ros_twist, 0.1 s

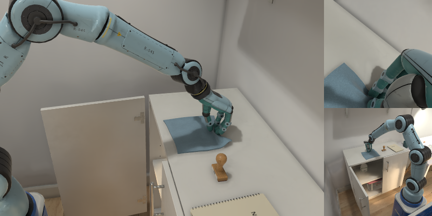R 953 140 373, 0 0 -100, 100 4 0, 0, tips 18 44 149, 25 63 150, 5 61 149, -15 58 145, -33 60 130. Camera 605 -694 992, 16 84 -53, 98 -18 1

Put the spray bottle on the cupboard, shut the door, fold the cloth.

twist: {linear: {x: 0.054, y: 0.003, z: 0.007}, angular: {x: 0.00, y: 0.00, z: 0.00}}
gripper: {position: 0.000}
thumb: {thumb_x: 0.000, thumb_y: 0.000, thumb_z: 0.000}
index: {index_x: 0.000, index_y: 0.000, index_z: 0.000}
middle: {middle_x: 0.000, middle_y: 0.000, middle_z: 0.000}
ring: {ring_x: 0.000, ring_y: 0.000, ring_z: 0.000}
little: {little_x: 0.000, little_y: 0.000, little_z: 0.000}
